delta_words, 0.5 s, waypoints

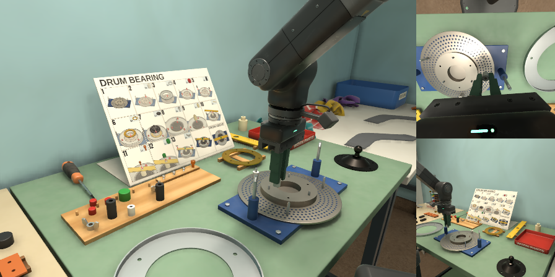R 156 286 562, -1 100 0, -65 0 -76, 14. Base. Camera 1239, 1 34 94, 100 -2 0

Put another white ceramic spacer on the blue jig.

R right 27 down 25 near 17 tipaway 0 close 14 B500500500
